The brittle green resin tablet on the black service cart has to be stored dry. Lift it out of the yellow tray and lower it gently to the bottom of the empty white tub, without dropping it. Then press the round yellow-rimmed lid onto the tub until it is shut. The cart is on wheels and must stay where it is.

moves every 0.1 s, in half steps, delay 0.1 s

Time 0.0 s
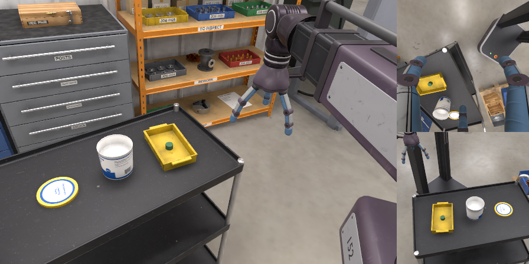C538 R551606413500600500470500405142t500418647i571541647m429541647e555545388

hold
R490500508t500506500i495497500m505497500
R473500519t500512500i490494500m510494500
R447500539t500511500i490494500m510494500
R420500558502500500500t500509499i491495499m509495499
R400500571t500506500i491495500m509495500
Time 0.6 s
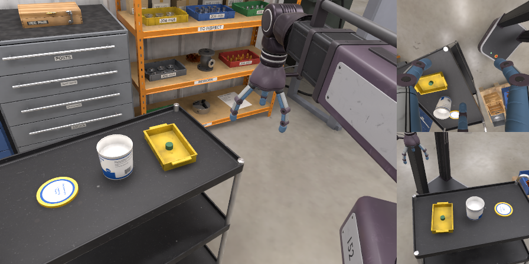C538 R548606415500600500470500405126t500429647i562535647m439535647e553545390

R390500579504500500500t500505500i490495500m510495500
R388500583t500506500i490494500m510494500
R386500583t500507500i490494500m510494500
R388500583502500498500t500508500i490494500m510494500
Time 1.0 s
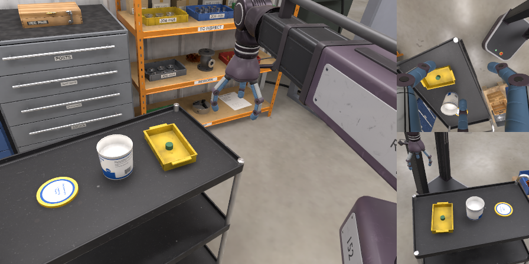C538 R533606426500600501470501405104t500436647i550529647m450529647e539545401

R386500583t500508500i490494500m510494500
R386500583504500498500t500508500i490494500m510494500
R386500583t500508500i490494500m510494500
R386500581504500500500t500508500i489494500m511494500
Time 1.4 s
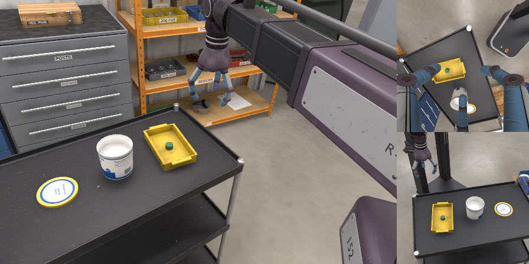C538 R516606439502600502470502405079t500446647i539522647m461522647e524545414

R386500581t500511500i489494500m511494500
R394500577t500512500i495497500m505497500
R404500569502500500500t500512500i496497500m504497500
R427500554t500512500
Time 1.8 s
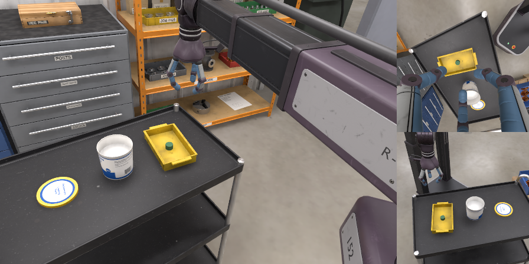C538 R499606451502600504470504405053t500459647i527516647m473516647e508545426

R447500539t500504499i492496498m508496498
R467500523t500510496i484491493m516491493
Rt500502499i499499499m501499499
Rt500502501i506503502m494503502
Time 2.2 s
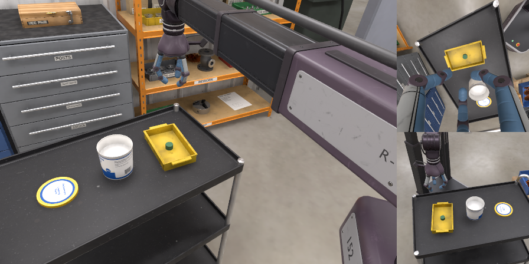C538 R489606458502600504470505405034t500470645i519511645m481511645e499545433

hold
R500500500502500500500
hold
hold
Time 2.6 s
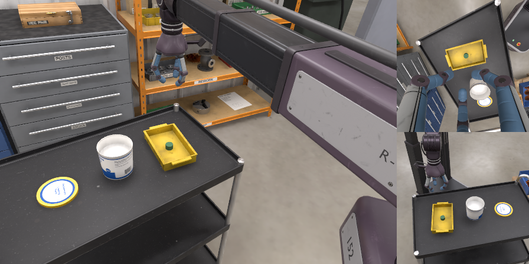C538 R488606459502600504470505405040t500472646i525514647m475514647e498545434

hold
R500502500
R500510500e500510500
R500522500e500522500
R500536500e502536500
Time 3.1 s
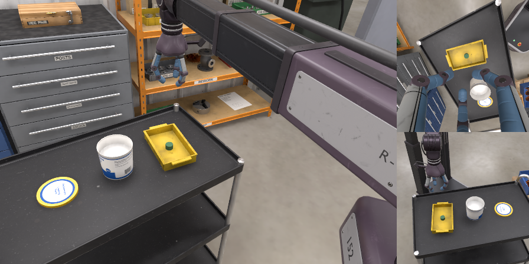C538 R488606459502600505470505405041t500472646i525514647m475514647e498545433

R500550500e502548502
R500564500e502558502
R500576500e502562502
R500578500e502564502
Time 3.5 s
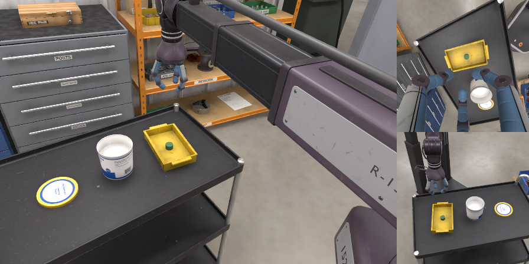C538 R488612459502600505470505405041t500472646i525514647m475514647e498551433

R500578500e500564502
R500578500e500564502
R500576500e500564500
R500580500e500564500
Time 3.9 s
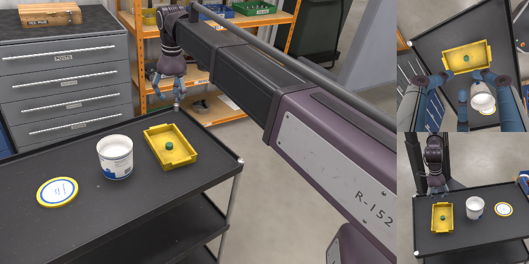C538 R488622459502600505470505405041t500472646i525514647m475514647e498561433

R500578500e500564500
R500578500e500564500
R500578500e500564500
R500578500e500564500
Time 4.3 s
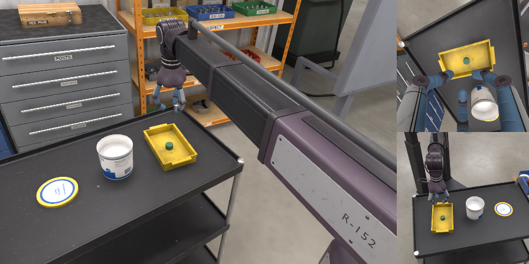C538 R488632459502600505470505405041t500472646i525514647m475514647e498571433

R500578500e500564500
R500578500e500564500
R500576500e500564500
R500576500e500564500
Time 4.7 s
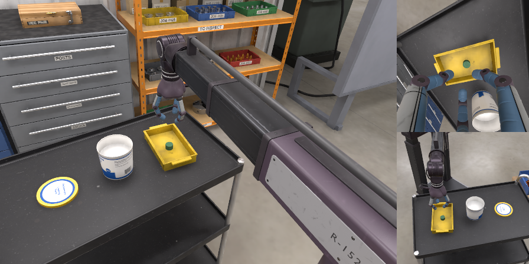C538 R488642459502600505470505405041t500472646i525514647m475514647e498581433

R500578500e500564500
R500576500e500564500
R500572500e500564500
R500562500e500562500
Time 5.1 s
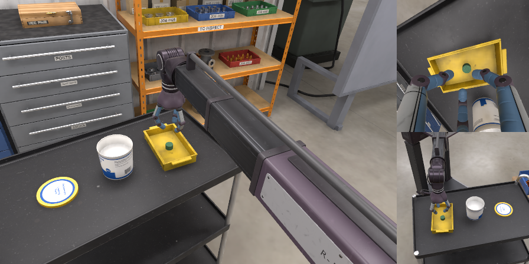C538 R488652459502600505470505405041t500472646i525514647m475514647e498591433

R500548500e500548500
R498530500e500530500
hold
hold
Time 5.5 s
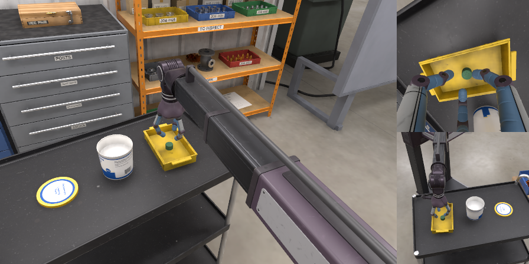C538 R488661459502600505470505405041t500472646i525514647m475514647e498599433

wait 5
R500500502
hold
hold
hold
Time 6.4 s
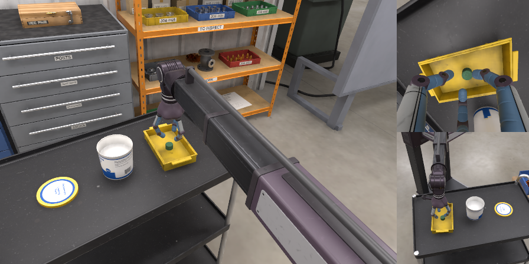C538 R488661459502600505470505405041t500472646i525514647m475514647e498600433

hold
R500510500e500510502
R498524500e500524502
R498538500e500538502
R498538500e500538500
R500526500
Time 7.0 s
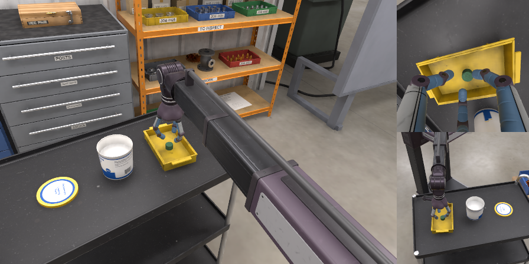C538 R488664459502600505470505405041t500472646i525514647m475514647e498602434

hold
hold
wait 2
Rt500507502i497499502m503499502
Rt500529500i494499506m505497506
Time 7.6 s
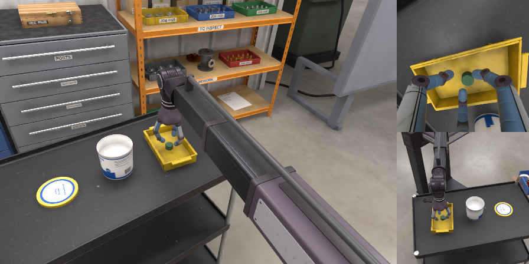C538 R488667459502600505470505405041t500472646i525514647m475514647e498605434

Rt500548492i490499508m508495508
Rt500550483i493500506m505497507
Rt500534483i492498502m506496502
Ri495499500m504498500
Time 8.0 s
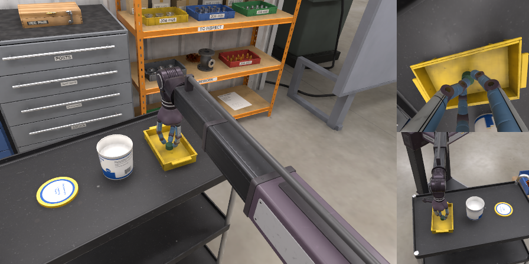C538 R488667459502600505470505405027t500516642i519515655m479512656e498605434

Rt500506495m503498500
Rt500503498i496500500m504499500
R500502500i495500500m506498499
R500508500m508497498e502508500
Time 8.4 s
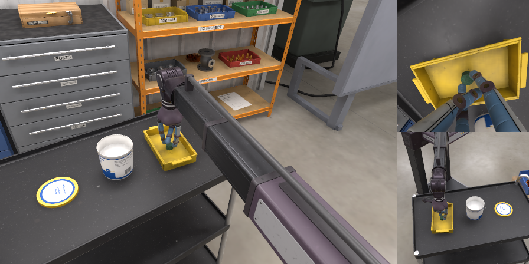C538 R488667459502600505470505405036t500533630i518514656m479510657e498605434

R500516500i491498498m510496498e502514500
R500518502i491498498m510497498e500516500
Rm511499498
Ri489497498m509501499
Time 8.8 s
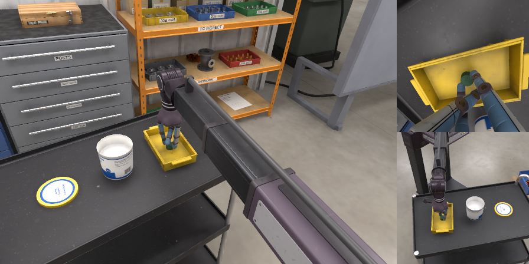C538 R488668459502600505470505405036t500534630i518515657m480507656e498607434

Ri488496497m509502499
Ri488496497m509503498
Rm512502498
Ri488496497m513502497
